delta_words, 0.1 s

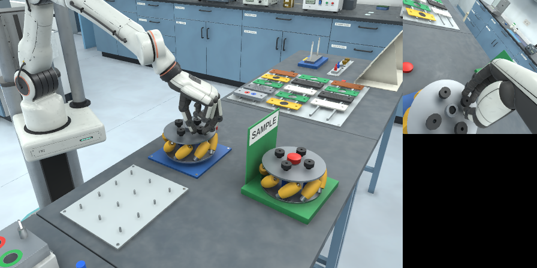R -10 505 955, 0 100 0, 100 0 -1, 17, tips 13 44 175, 34 85 179, 8 80 177, -14 61 80, -31 59 72. Camera 616, -1 48 87, 100 2 0

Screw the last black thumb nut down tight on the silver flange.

R away 2 tipaway 0 open 8t503494501i500506500m500507499r500499502l501499502
